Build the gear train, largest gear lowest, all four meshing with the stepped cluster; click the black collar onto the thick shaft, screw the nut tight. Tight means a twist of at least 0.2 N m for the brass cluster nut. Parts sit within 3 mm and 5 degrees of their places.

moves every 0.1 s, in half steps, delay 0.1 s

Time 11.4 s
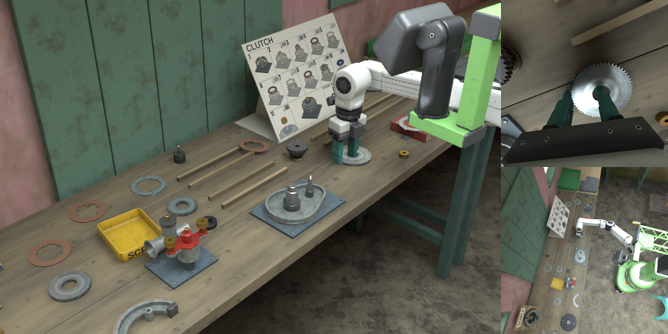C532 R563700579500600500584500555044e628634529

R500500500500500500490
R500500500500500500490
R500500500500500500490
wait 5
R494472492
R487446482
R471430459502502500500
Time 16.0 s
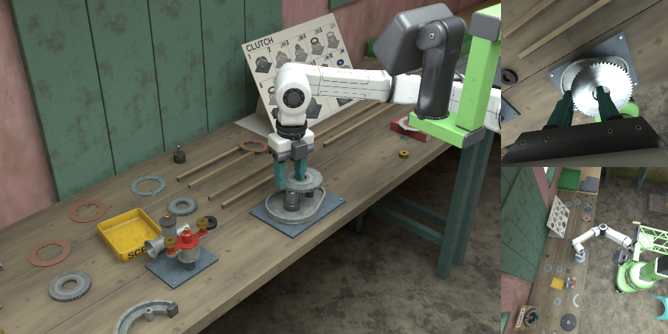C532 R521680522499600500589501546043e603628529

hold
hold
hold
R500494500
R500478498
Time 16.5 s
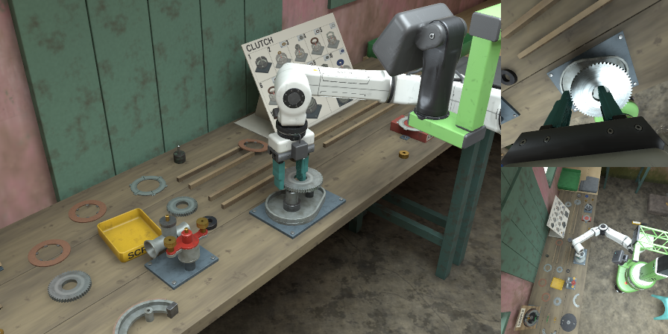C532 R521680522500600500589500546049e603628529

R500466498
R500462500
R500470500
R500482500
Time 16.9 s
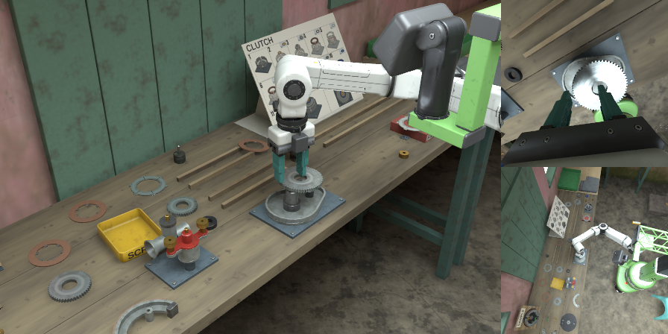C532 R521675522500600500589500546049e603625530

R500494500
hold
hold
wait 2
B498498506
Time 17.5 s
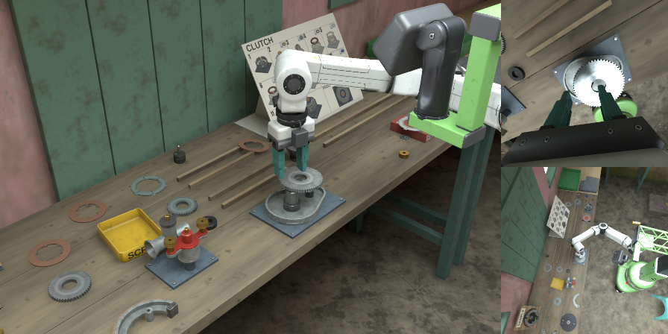C532 R521673521500600500589500546049e603623530

B493494518
B486489534
B481485548
B478481558
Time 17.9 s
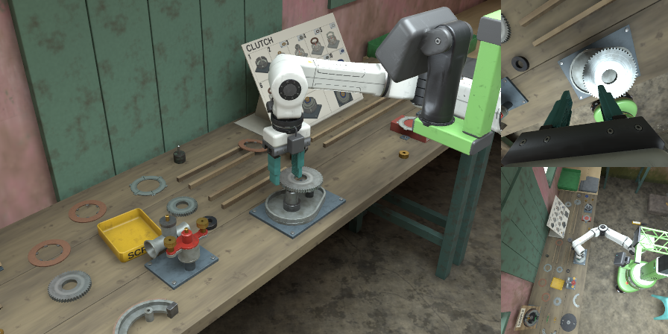C532 R517673512500600500586500551049e598623525

B476478564
B474477567
B475479565
B478481558
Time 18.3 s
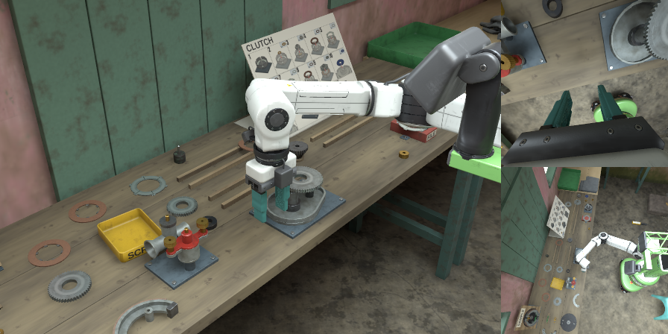C532 R508673477500600500574500567049e584623506

B482484548
B487489535
B493494519
hold
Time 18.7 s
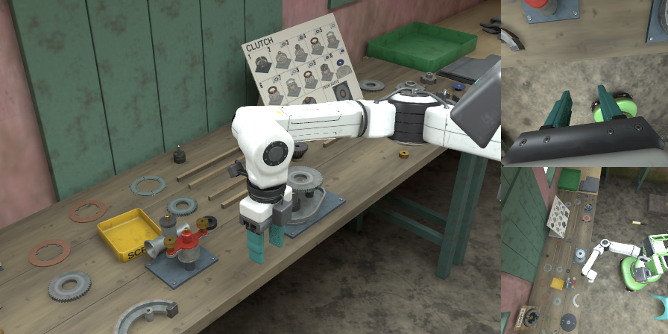C532 R505673450500600500564500577049e577623490

hold
hold
hold
hold
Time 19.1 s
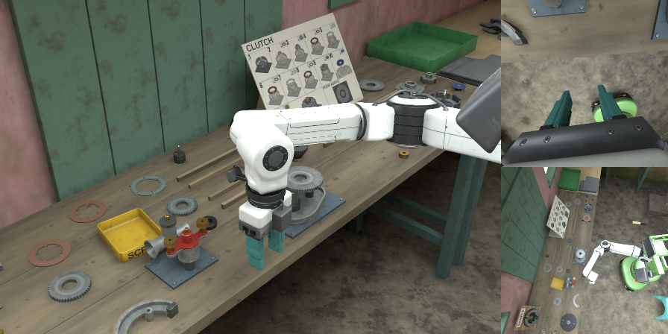C532 R505673448500600500563500578049e576623488

R506500512498506508487
R513500524497512518500
R519502533495516526500
R521502539493518530500
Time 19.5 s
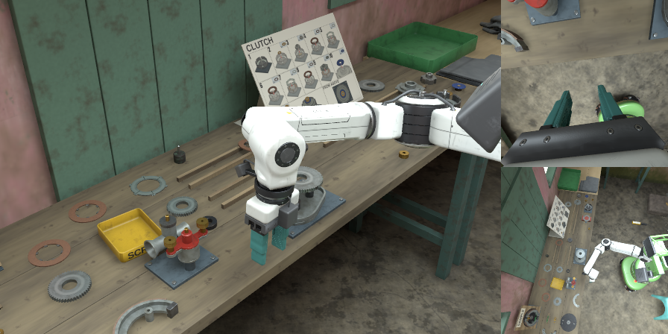C532 R506673452491600499567507574048e581625491

R524502543493520532500
R524500543493522532500
R524500543493522530500
R524500545493520530500
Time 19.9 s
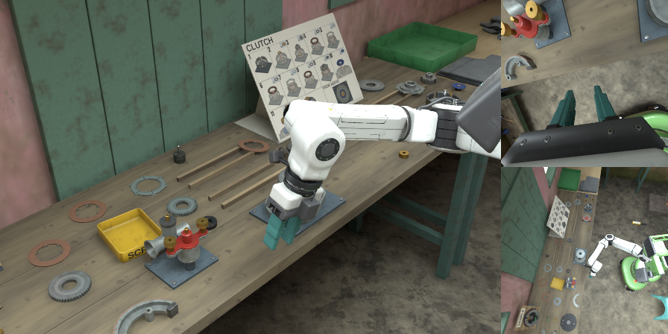C532 R511673461468595497573527562036e600633498

R524502543493520532500
R524500543493520532500
R524500545493520532500
R524498547495520532500
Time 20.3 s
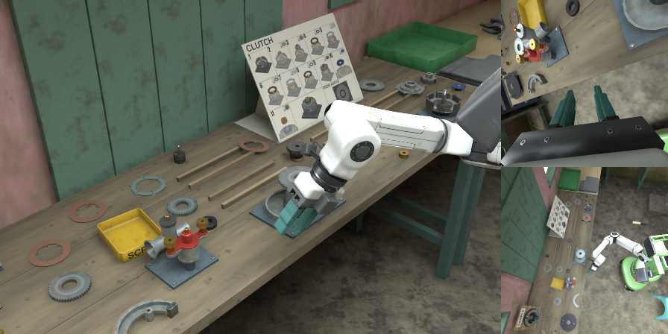C532 R516673470446584499573547549036e621643498

R524498545495522532500
R526498545493522532500
R526500547493520532500
R526498547493520530500
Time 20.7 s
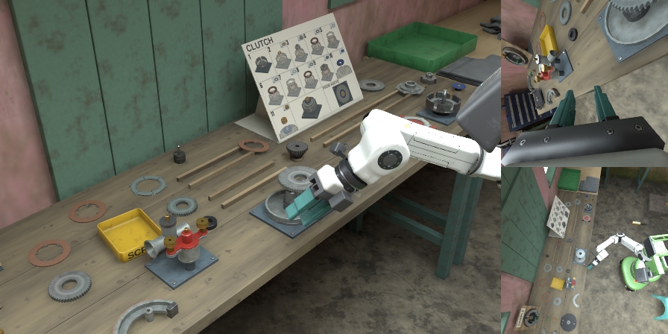C532 R521673480428569505566566535036e640655491

R526498545493520530500
R526496547493522532500
R528498547493522532500
R528498547495520532500
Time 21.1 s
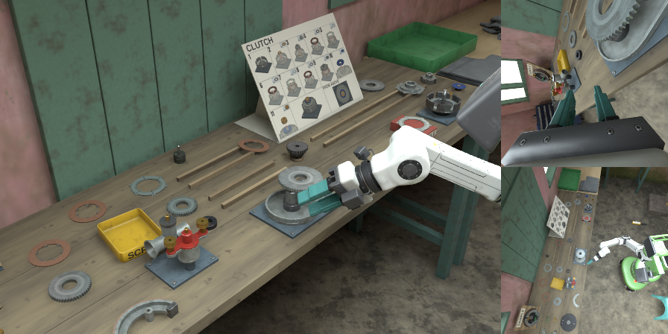C532 R527673490415551514553582522036e654667477

R528496549495520532500
R530496549493522532500
R530498549493522532500
R530498549493520532500e524516455
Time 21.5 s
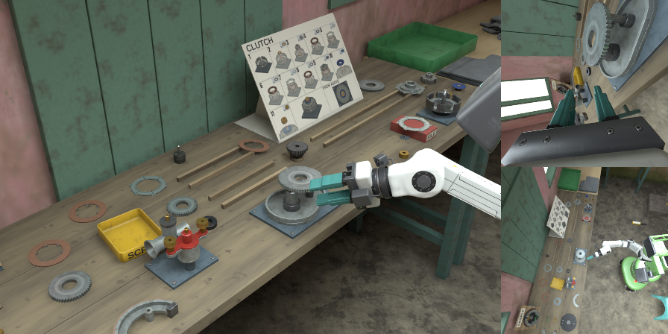C532 R533672501409531527535593512036e662676462

R530498547493520532500e525506467
R530502547493520532500
R530512545493520530500
R530522545495518528500
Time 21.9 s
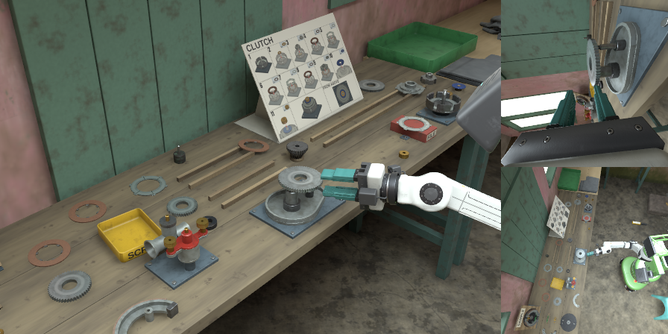C532 R539672511409511539513599503036e667678454

R521532533497514520500
R515536519498510510500
R504524506500504506500
R502510502
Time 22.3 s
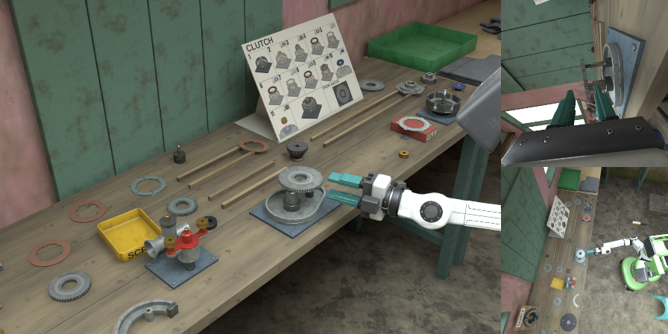C532 R543679516412501547501600500036e673670462

hold
R500500500
hold
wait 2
R480498509498500500500
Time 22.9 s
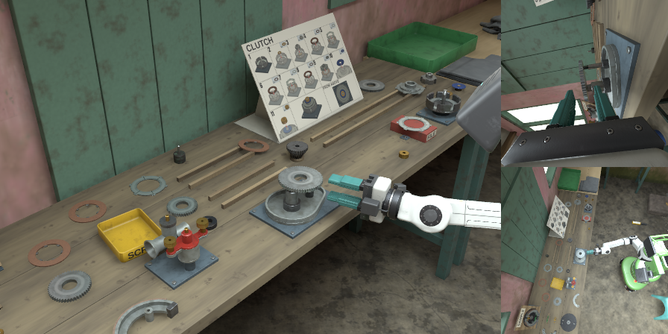C532 R544680517412500547500600500036e673668464

R461498519
R451500522
R459498521
R476500513
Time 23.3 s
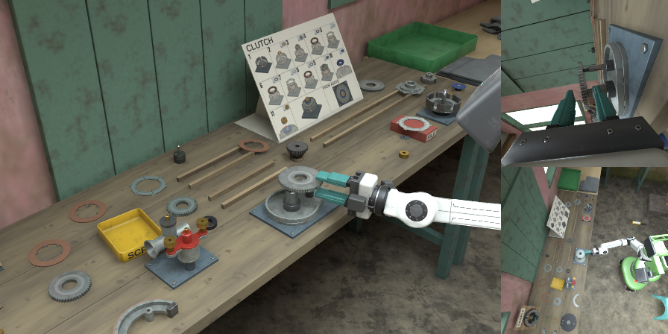C532 R536680520412500547500600499036e667670467

R492500504
hold
R500500500500500500464
R502500500
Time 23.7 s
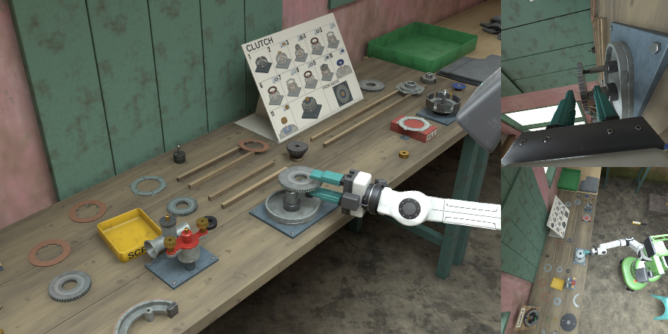C532 R534680522412500547500600500036e663671468

hold
hold
hold
hold
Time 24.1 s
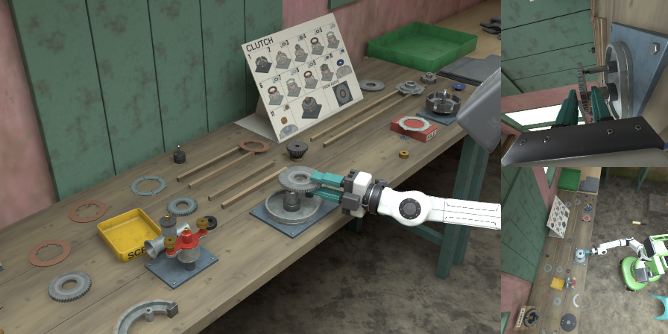C532 R534680522412500547500600500022e664671468

hold
hold
hold
hold
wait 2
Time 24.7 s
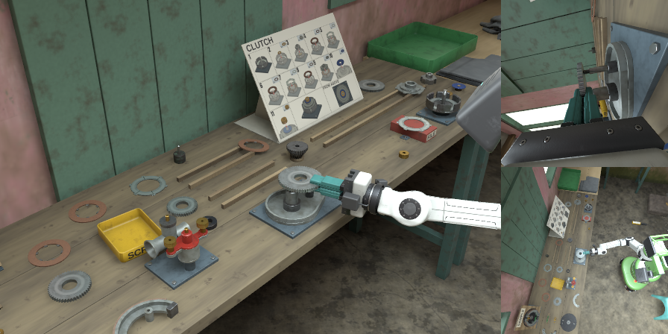C532 R534680522412500547500600499008e664671468

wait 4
R498498500e496514486
R498494500e495516482
R498492498e496514486
R496492494e494512488
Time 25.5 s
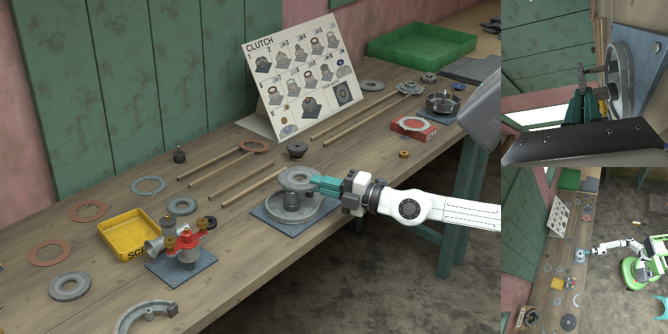C532 R534679522412501547501600499008e663673466

R494492492e492512488
R492494492e490512488
R492496492e490512488
R492494490e490512488
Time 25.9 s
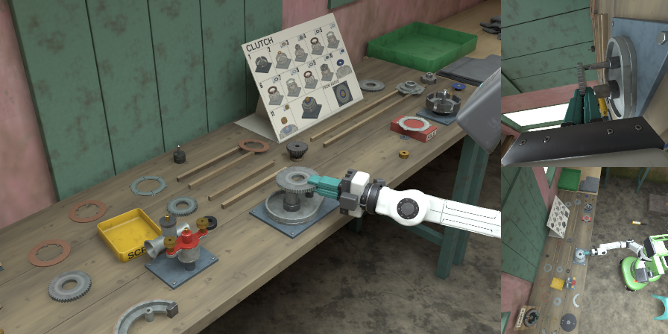C532 R532679520412501547501600499008e661676462

R492494490e490512488
R492494490502500504500e490510486
R492496490e490508486
R492496490e489508484
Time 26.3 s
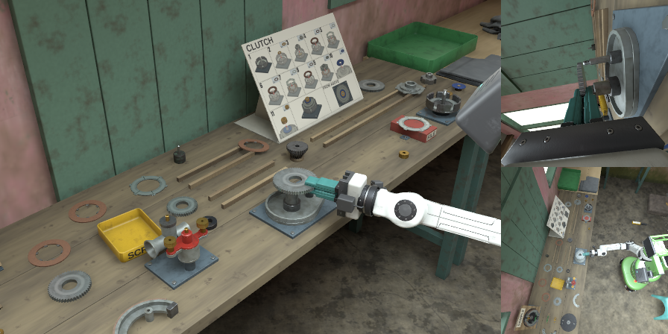C532 R530679518412500547500600500008e659680459

R492498492e487508484
R494500494e492504490
R496502494e500496500
R498504496e504488510
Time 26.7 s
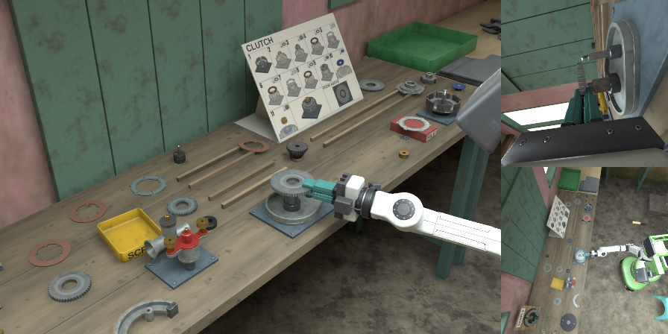C532 R529679517412500547500600499008e656683455

R498506498e509484516
R500508500e509482518
R500508500e507484516
R500508500e505488516
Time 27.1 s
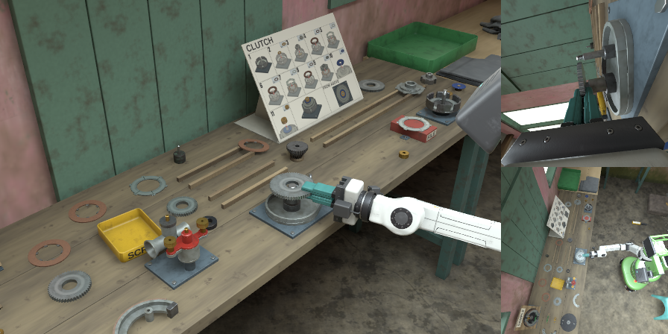C532 R529681517412500547500600500008e657681458

R500508500e505488516
R502510500e502490514
R500510498e502490514
R500510498e503490516
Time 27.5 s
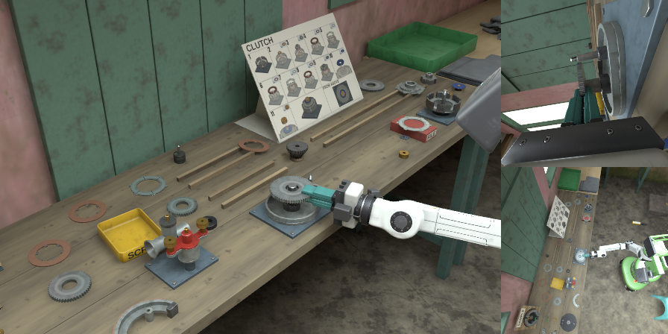C532 R529684517412500547500600500008e658679460

R500508500e502490514
Re502492510
Re500494506
Re500496504
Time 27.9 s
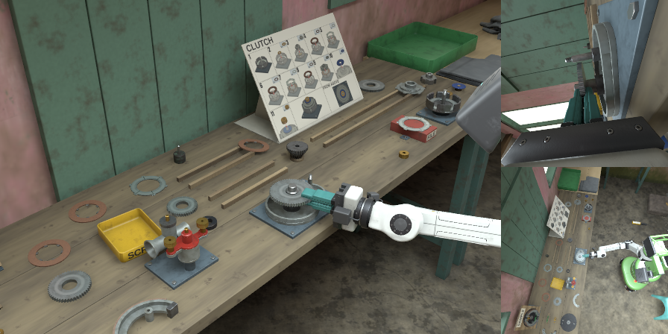C532 R529686517412500547500600500008e658678462

Re500498504
Re500498504
Re500498504
Re500498504
Re500498504
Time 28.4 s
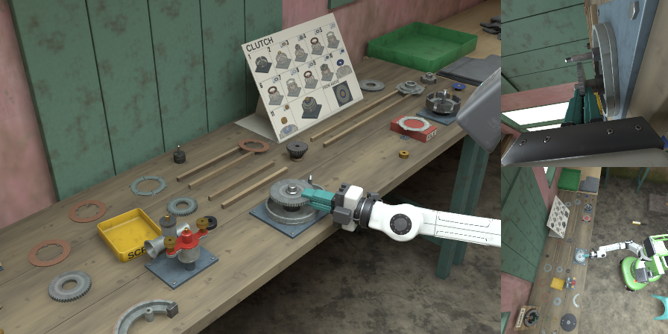C532 R529686517412500547500600500008e658677462

Re500496504
Re500496504
Re500498504
Re500498502
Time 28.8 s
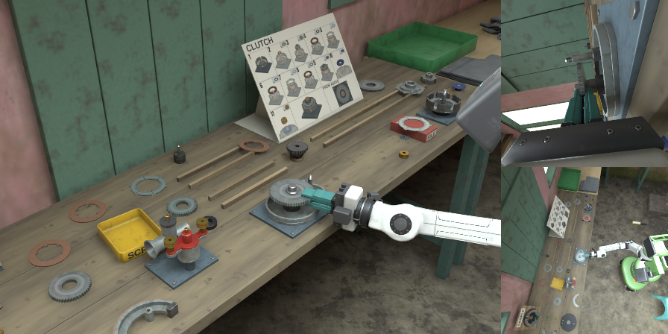C532 R529685517412500547500600500008e658677463

R500498498500500500528e500498502
Re500498504
hold
hold
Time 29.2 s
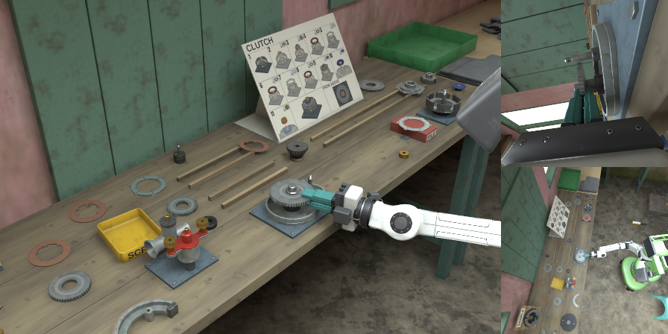C532 R529686517412501547501600499008e658678462

hold
hold
hold
hold
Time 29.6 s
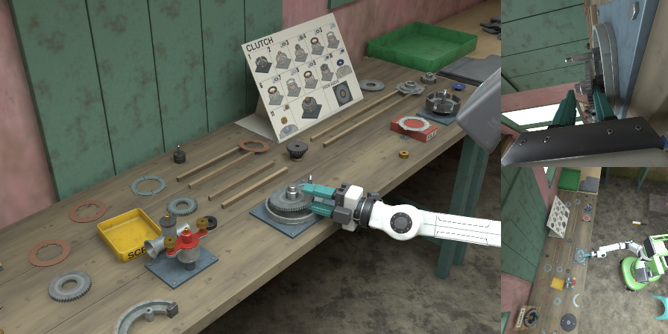C532 R529685517412501547501600499035e658678462

R504500498
R516500489
R529500483
R543500474
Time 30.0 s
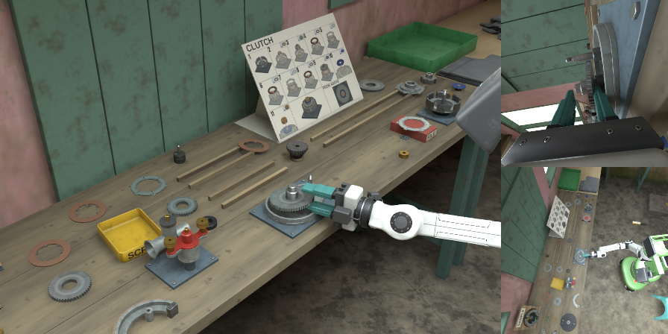C532 R529685517412501547500600500035e658678462

R555498468
R543490478
R527484485500500500500
R516464493
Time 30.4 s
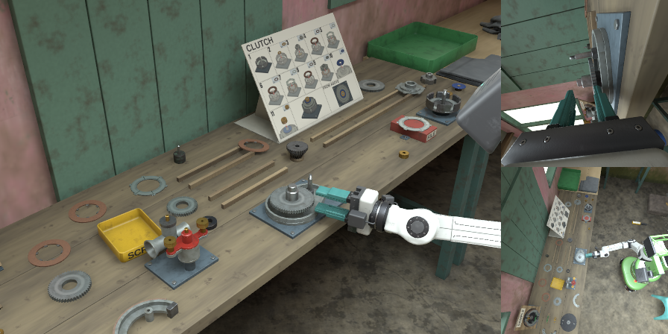C532 R537685512412500547500600500036e667676459

R504450502502498496500
R498454512506494488500
R497470520507490480540
R497484528509488472540
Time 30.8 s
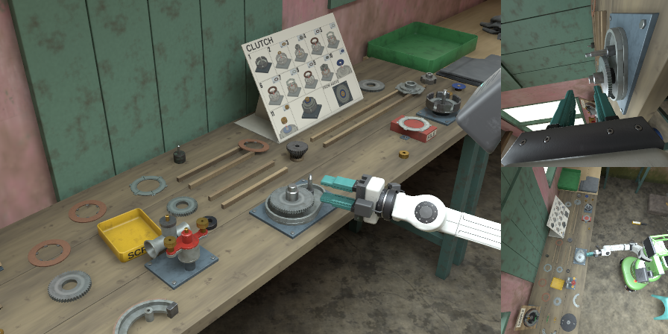C532 R539676512411503546504600502036e665682450

R497492532511486468540
R497496534511486468540
R497498536511486468540
R497500534513486468540
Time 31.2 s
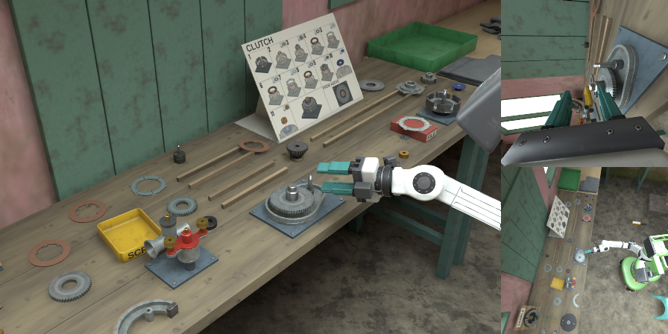C532 R538674519409520538525596510052e662679458

R499500534513486470533
R499500534511488470500
R499502536511488468500
R499500534513486468500
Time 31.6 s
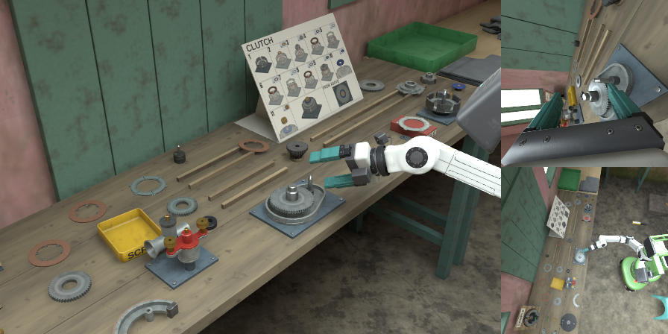C532 R537674526413538531545586522088e663667474

R499498534511486470500
R499500526509490476500
R501500518507494482500
R500500510504496490500
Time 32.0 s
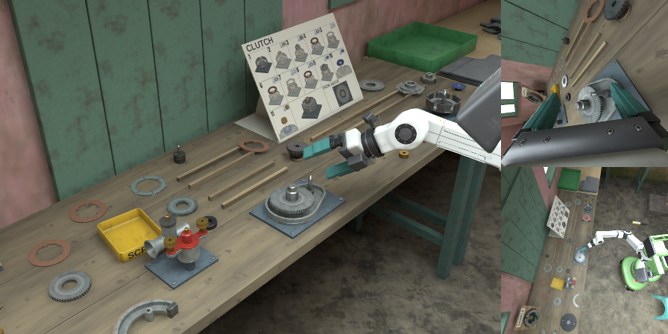C532 R537675533420554527560573533094e660654486

hold
hold
hold
B501498499
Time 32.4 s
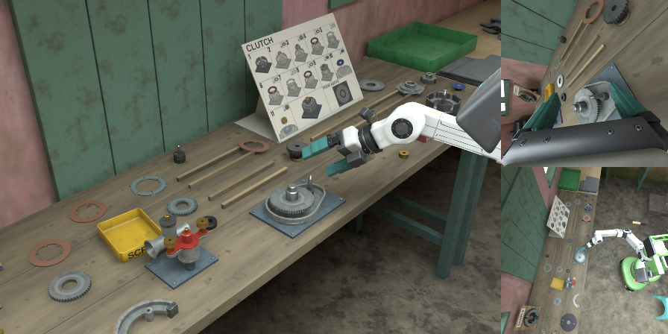C532 R537675534422557526563569536094e659651488

B505492497
B510484493
R500500502 B514476489
B518469486
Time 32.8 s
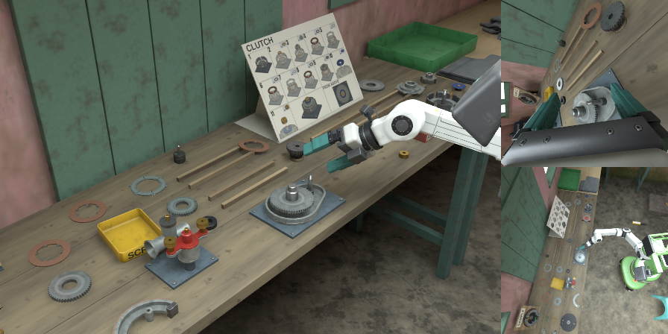C532 R539675540422557527563569535094e660651493

B522462483
B526456480
B528451478
B530447476
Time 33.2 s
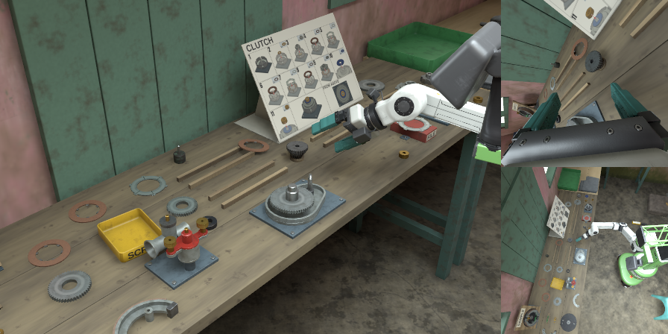C532 R547675568424557531565569532094e666651514

B532444475
B533442474
B533442474
B533443474
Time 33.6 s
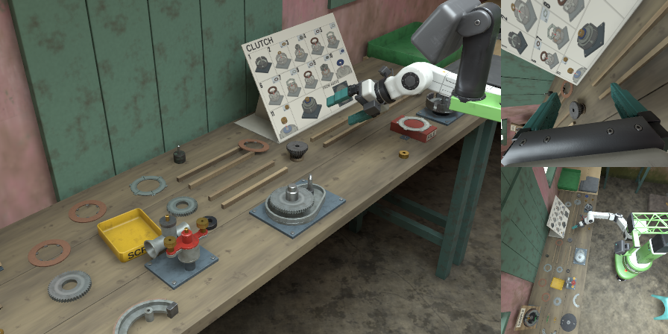C532 R563675608427557537567569526094e677651545

B532444474
B530446476
B528451478
B526456480
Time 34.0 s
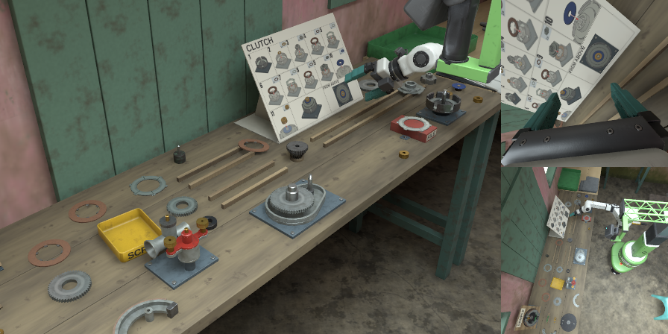C532 R582675647430557543569569521094e691651575

B523462482
B519468485
B514475489
B510483493
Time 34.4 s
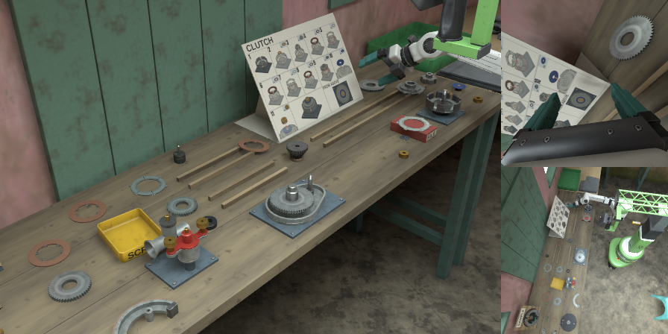C532 R597675673432557546570569517094e702651595

B505491496
hold
hold
hold
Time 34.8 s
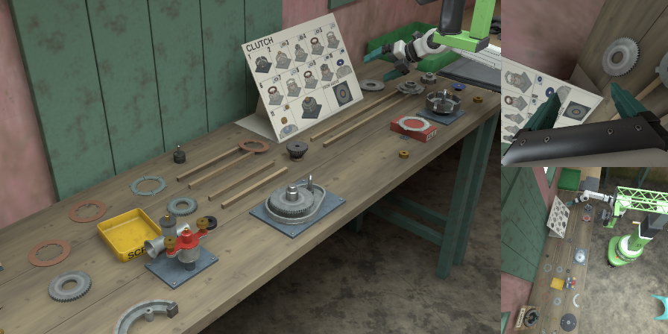C532 R601675680433557547570569516094e705651601

hold
hold
R500502506500496492500
R502508514501492482500
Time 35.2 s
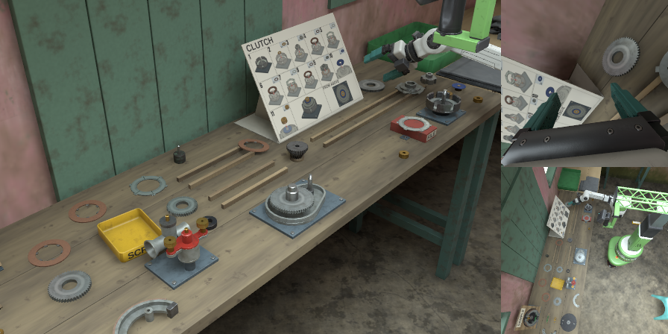C532 R601675680433557547571569516094e705651601

R503512522501490474500
R505514526503488468500
R505512528503486466500
R505512528501486466500
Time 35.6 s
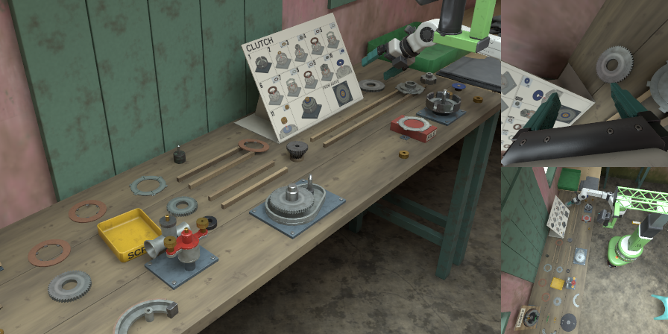C532 R602677685442569543581553524094e702643608

R505512528501486468500
R507512528503486468500
R507512528503486466500
R507514528503486466500
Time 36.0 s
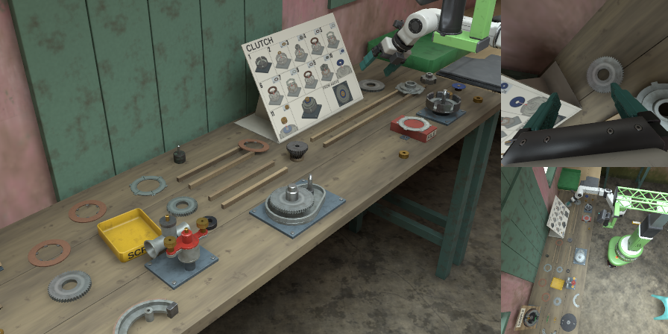C532 R603680691456581539589532533094e695633617

R507516528503486466500
R507518528503488466500
R505520526503488470500
R505526522501490476500
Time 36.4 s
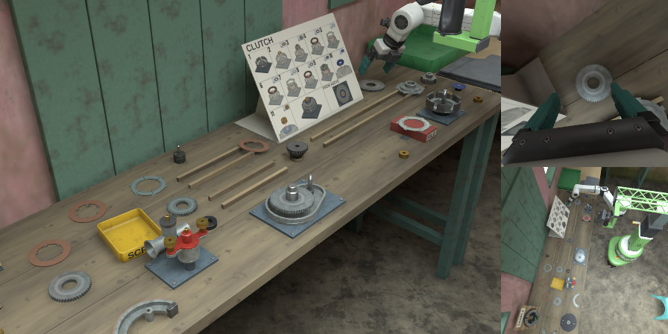C532 R604684697474589537590509543094e686625624

R504534514499494484500
R502536506
R502526502502500498500
R500510500
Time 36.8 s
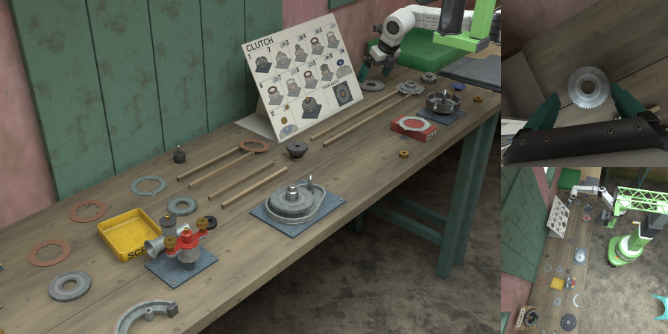C532 R605691699481591536589500546094e679624626

hold
R500500500
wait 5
R502498500
hold
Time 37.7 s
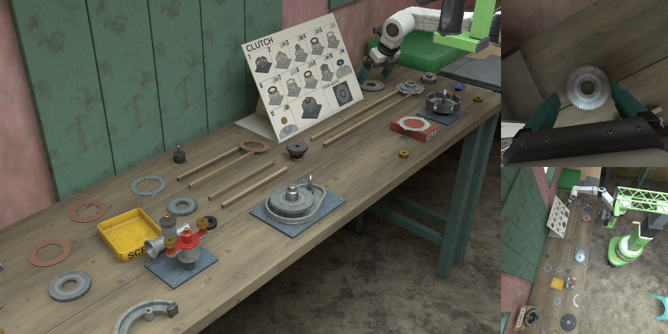C532 R605692699481591536589500546094e679625626

hold
hold
R506518502
R512536506
R506538512
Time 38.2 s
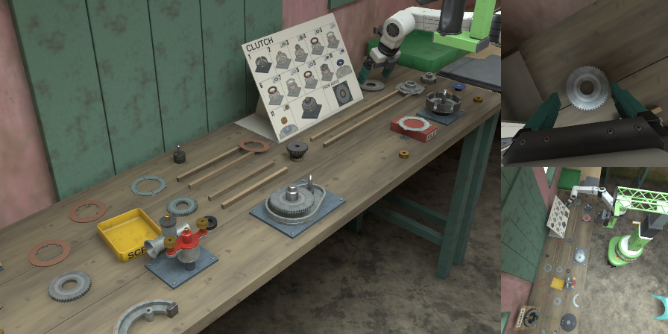C532 R606693700481591536589500546094e679625626

R495524518
R487512522
R487504524
R493498516500500500500
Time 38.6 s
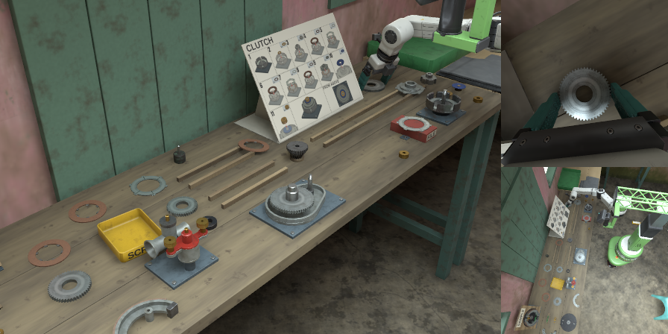C532 R605699703481591536589500546094e675629626

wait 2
R500500500500500500460
R500500500500500500460
R500500498500500500460
hold
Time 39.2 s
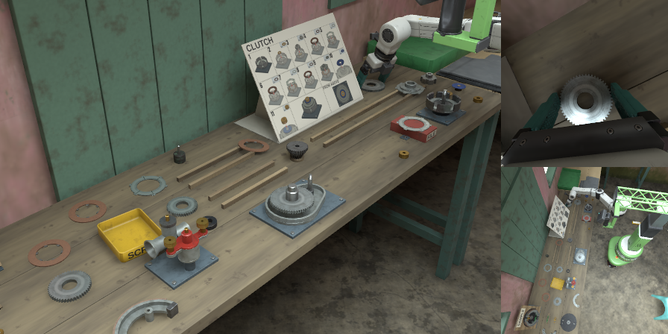C532 R604699705481591536589500546094e672629626

hold
R500498500
hold
hold
R502474494500498500500
